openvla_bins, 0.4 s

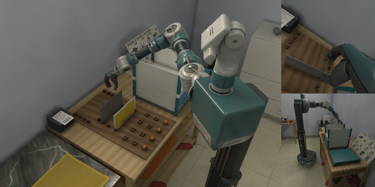R -173 -39 1600, 4 79 61, -77 -37 52, 34, tips 15 22 124, 24 72 125, 6 71 125, -10 40 66, -21 39 60. Base. Camera 2010, 0 -77 -64

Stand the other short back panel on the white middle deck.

119 160 151 127 120 120 92 128 128 128 128 128 128 128 128 128 128 128 128 128 128 128 128 128 128
